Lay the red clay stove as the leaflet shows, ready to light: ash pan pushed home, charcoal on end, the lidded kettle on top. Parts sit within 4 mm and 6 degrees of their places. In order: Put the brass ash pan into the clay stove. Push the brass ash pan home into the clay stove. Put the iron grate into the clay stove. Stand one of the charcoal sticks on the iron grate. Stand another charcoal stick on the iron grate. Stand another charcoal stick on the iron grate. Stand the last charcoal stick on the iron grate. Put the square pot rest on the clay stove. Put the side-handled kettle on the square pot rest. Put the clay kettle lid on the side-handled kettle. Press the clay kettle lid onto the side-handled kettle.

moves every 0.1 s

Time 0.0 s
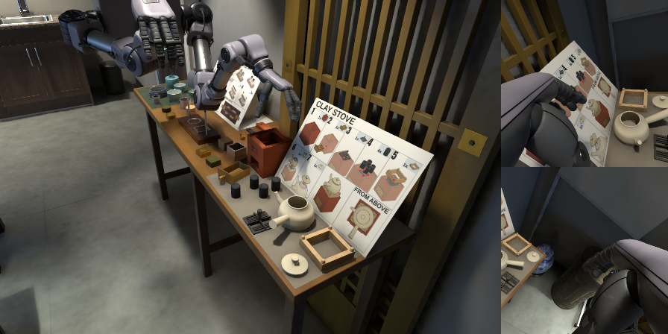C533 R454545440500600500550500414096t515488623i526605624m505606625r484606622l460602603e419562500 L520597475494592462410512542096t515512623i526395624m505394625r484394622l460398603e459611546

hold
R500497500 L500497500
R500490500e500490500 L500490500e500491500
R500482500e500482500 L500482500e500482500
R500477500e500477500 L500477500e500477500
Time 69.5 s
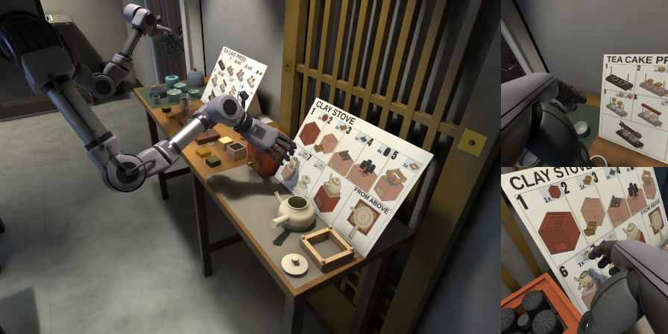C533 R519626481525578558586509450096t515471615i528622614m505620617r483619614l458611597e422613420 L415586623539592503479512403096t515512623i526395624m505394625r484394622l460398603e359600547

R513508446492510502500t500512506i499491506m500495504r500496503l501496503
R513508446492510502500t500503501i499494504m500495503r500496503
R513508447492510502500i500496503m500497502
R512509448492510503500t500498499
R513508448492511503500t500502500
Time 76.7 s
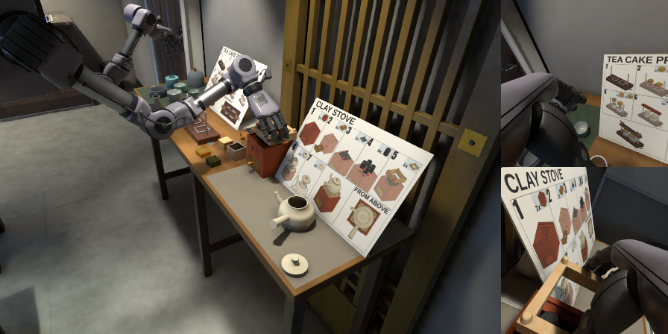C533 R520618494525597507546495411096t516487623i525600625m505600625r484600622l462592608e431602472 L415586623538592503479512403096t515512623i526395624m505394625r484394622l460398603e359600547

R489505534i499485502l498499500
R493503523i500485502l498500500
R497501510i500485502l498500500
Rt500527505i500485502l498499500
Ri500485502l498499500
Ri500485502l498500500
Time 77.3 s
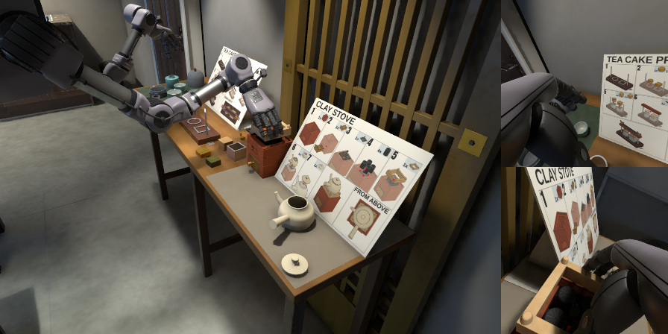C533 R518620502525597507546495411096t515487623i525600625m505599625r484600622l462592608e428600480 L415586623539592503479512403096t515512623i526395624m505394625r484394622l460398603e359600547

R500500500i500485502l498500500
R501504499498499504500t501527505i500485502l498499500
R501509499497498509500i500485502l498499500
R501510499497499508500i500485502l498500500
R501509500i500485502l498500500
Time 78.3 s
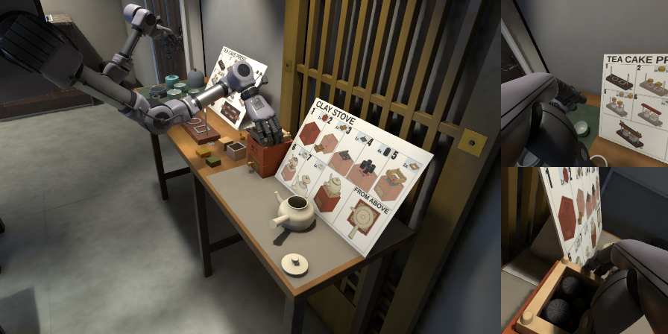C533 R518626502522597508547496412096t515487623i525600625m505599625r484600622l462593607e428600479 L415586623539592503479512403096t515512623i526395624m505394625r484394622l460398603e359600547

Ri500484502l498500500
Ri500484502l498499500
Ri500484502l498499501
R500501500t501520505i500488502m500492501r500497500l498500500
Rt500506502i500496501m500497500r500499500
Rt500501500i500501500m500501500r500501500
Rt500501500
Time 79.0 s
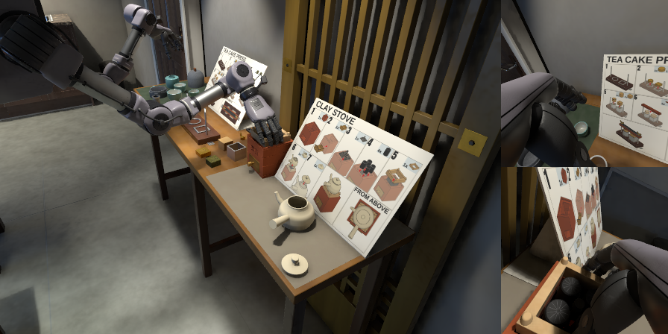C533 R518626502523597508547496412096t515485622i525601625m505600625r484600622l462593607e427601479 L415586623539592503479512403096t515512623i526395624m505394625r484394622l460398603e359600547

R500501500t500501500i500501500m500501500r500501500
Rt500499499m500501500r500501500
Rt500497498i500502500m500503500r500503500l500501500
Rt500493496i501507499m500508499r499509498l499504498
Rt500496498i501508497m500509498l499506497
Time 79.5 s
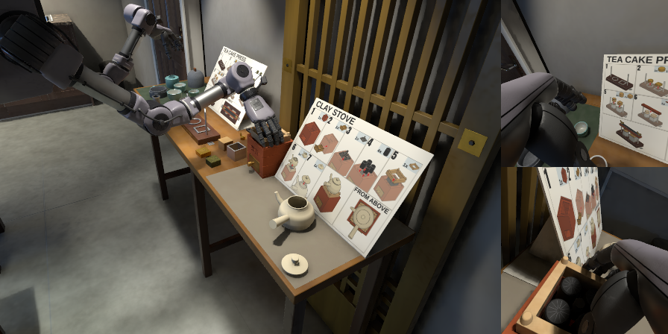C533 R518626502523597508547496412096t515481620i526606624m505605625r484605621l462595607e427601479 L415586623539592503479512403096t515512623i526395624m505394625r484394622l460398603e359600547

Rt500499500l499506497
R500498500t500502501i500502499r500502499l499505498
R500489500t500503501i500503498l497512493
R500479499500499500500t500501500i501505497m500501499r500502499l498508495
R501469496500496499500t500497498i501508495m500504497r499505497l498509494
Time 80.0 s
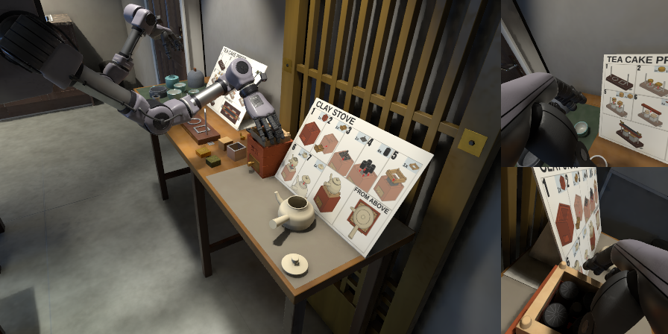C533 R518622502523597508548496412096t516482620i526607624m505611623r483611619l459606601e428600479 L415586623539592503479512403096t515512623i526395624m505394625r484394622l460398603e359600547

R501467489501493498500t500496498i501510495m500505497r499505497
R501482473502488497500i501508495l499504497
R501502458503485496500i501507496m500502499
R500514450503483496500i501506496
R502514450503483495500
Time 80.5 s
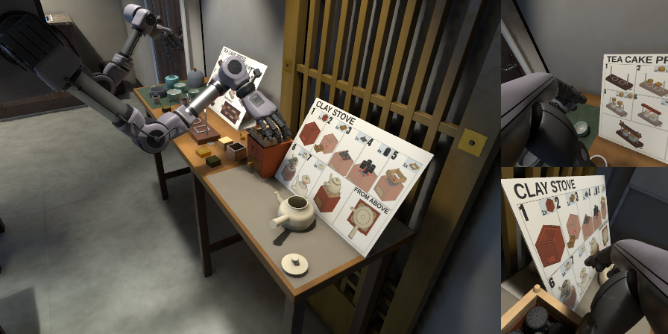C533 R518616487526595517566496425096t515478618i527614621m505616620r483616616l458611597e427610459 L415586623539592503479512403096t515512623i526395624m505394625r484394622l460398603e359600547

R502513451504484495500
R503514449504483496500
R505514450504484496500
R508515450504484497500
R512517451505485497500
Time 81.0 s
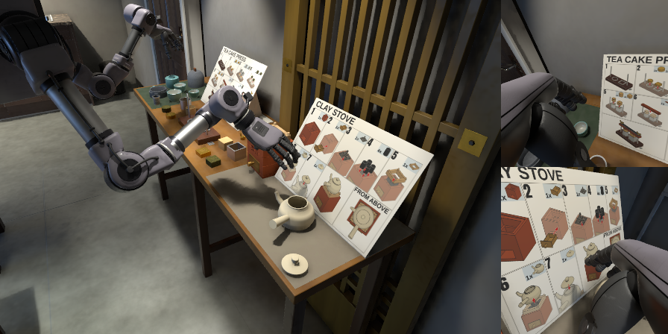C533 R521624461526591531585494447096t515478618i527614620m505617620r483616616l458612597e426606409 L415586623539592503479512403096t515512623i526395624m505394625r484394622l460398603e359600547

R516517451505486498500
R519518454505488498500
R522518455504488498500
R521517459504490499500
R521516461504491499500
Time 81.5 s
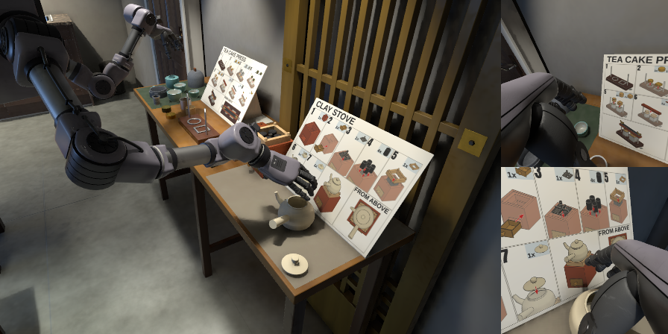C533 R530633439519588543595495469096t515478618i527614620m505617620r483616616l458612597e430577380 L415586623539592503479512403096t515512623i526395624m505394625r484394622l460398603e359600547

R516511471503494498500
R511507480501496498500
R506504490
hold
hold
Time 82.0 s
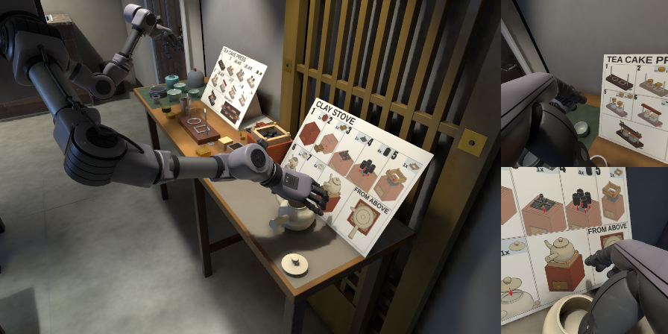C533 R535637431518587547597494475096t515478618i527614620m505617620r483616616l458612597e430576380 L415586623539592503479512403096t515512623i526395624m505394625r484394622l460398603e359600547

hold
R500512499500501500500
R500524499
R499533500
R500534500
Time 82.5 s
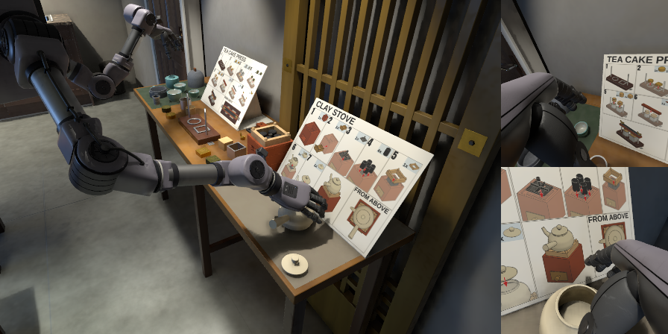C533 R535645430518587547596494474096t515478618i527614620m505617620r483616616l458612597e428585385 L415586623539592503479512403096t515512623i526395624m505394625r484394622l460398603e359600547

R499530501
R499522501
R500511500
hold
hold
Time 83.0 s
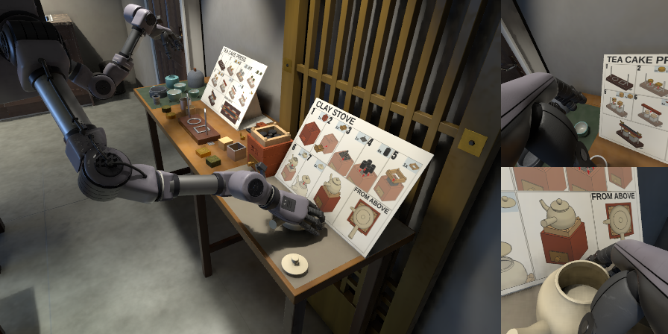C533 R535654430518587547596494474096t515478618i527614620m505617620r483616616l458612597e426594391 L415586623539592503479512403096t515512623i526395624m505394625r484394622l460398603e359600547

Rt500502501i499494503m500498502r500498501l500498501
Rt500505503i499487505m500494503r501495503l501495503
Rm500494503l501495503
Rt500502501i500498501m500494503r500495503l501496503
Rt500498499m500495503r500495503l501496503
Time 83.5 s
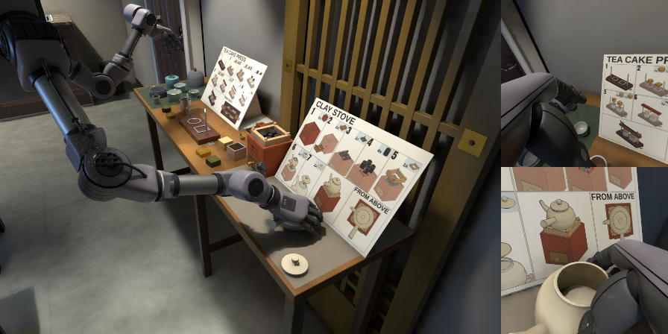C533 R535654430518587547596494474096t516482620i526606624m505609624r484610620l459606601e426594391 L415586623539592503479512403096t515512623i526395624m505394625r484394622l460398603e359600547

Rt500498499m500495502r500495502l501496503
Rt500502501m500495501r501495501l501496503
Rt500506503m500495500r500495501
Rt500506503m500495500r500495500l501497502
Rt500503501m500495500r500495500l501497502
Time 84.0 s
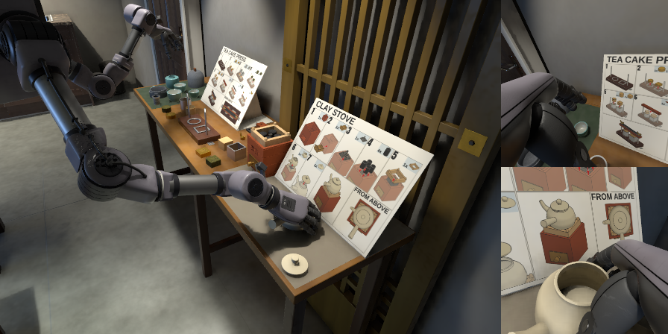C533 R535654430518587547596494474096t515483621i526607624m505601625r484601622l461600604e426594391 L415586623539592503479512403096t515512623i526395624m505394625r484394622l460398603e359600547

Rt500501500m500495500r500495500l501496502
Rt500508502i500496501m500499500
Rt500520505i499489503m500496500r500499500
Rt500532506i499484504m500492501
Rt500536505i499484504m500489501
Ri499483504m500488500r500499500l500499501
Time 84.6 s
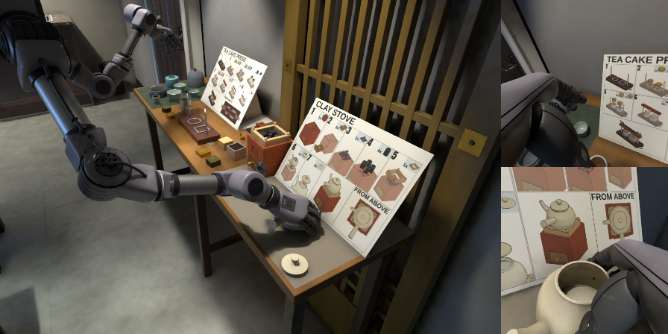C533 R535654430518587547596494474096t515488623i526605624m505601625r485598622l461597606e426594391 L415586623539592503479512403096t515512623i526395624m505394625r484394622l460398603e359600547

Ri499482504m500487500
Ri499481504
Ri499481504
hold
R501497499
R500490501500501500500
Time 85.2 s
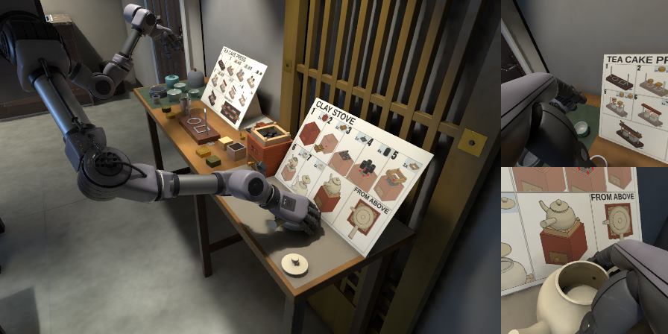C533 R535653430518587547596494474096t514488623i526604625m505602625r485597622l462594607e426593390 L415586623539592503479512403096t515512623i526395624m505394625r484394622l460398603e359600547

R498480512501503500500
R495471524500504500500t504533504i499482504m500486500
R493465533500506500500
R492463536500507500500
R492463537500507500500
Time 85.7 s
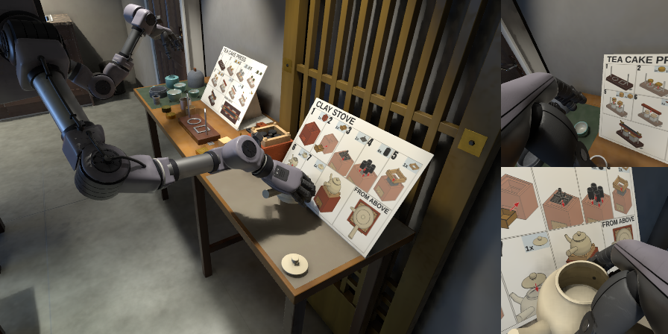C533 R531637444523587545593494464096t515488623i526605624m505602625r485597622l462594607e427591388 L415586623539592503479512403096t515512623i526395624m505394625r484394622l460398603e359600547

R492463538500506500500
R492463538500506500500
R492464539500506500500
R491466541500507500500
R490470543500507501500
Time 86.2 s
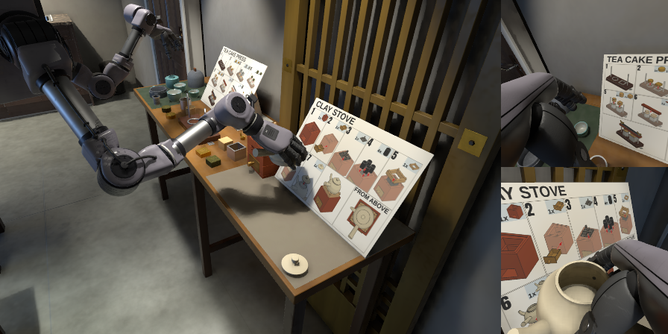C533 R527619464529586541588493452096t515488623i526605624m505602625r485597622l462594607e429601403 L415586623539592503479512403096t515512623i526395624m505394625r484394622l460398603e359600547

R490476547500506501500
R490481550500506500500
R489488552500506500500
R488493553500506500500t503532504m499485500
R489498549500505501500
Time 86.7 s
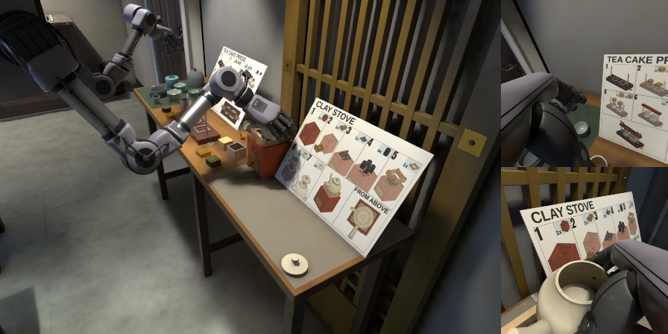C533 R521612489533586538582494442096t515488623i526605624m505602625r485597622l462594607e426613442 L415586623538592503479512403096t515512623i526395624m505394625r484394622l460398603e359600547

R490499546500504501500
R493499534500503500500
R495499521
R498500509500501500500
hold
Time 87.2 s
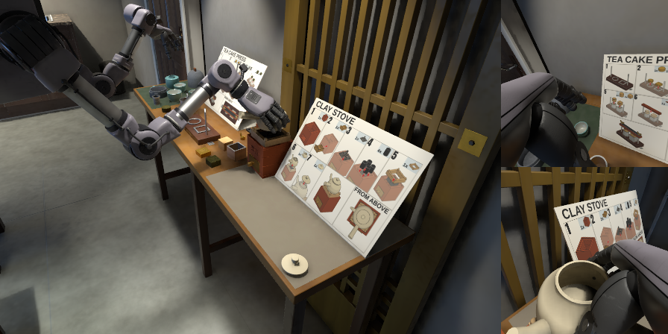C533 R518612502535586536579494439096t515488623i526605624m505602625r485597622l462594607e421613462 L415586623539592503479512403096t515512623i526395624m505394625r484394622l460398603e359600547

hold
R500499500
R500500500
R499505500499499501500
R498511500
R498512501499499501500
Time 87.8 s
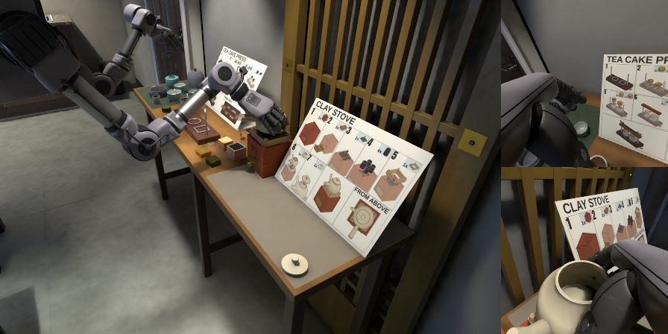C533 R517615502533587536580494440096t515488623i526605624m505602625r485597622l462594607e420613461 L415586623539592503479512403096t515512623i526395624m505394625r484394622l460398603e359600547

R499511501
R500509500t502531504m499485500
R500508499
hold
R500500500
hold
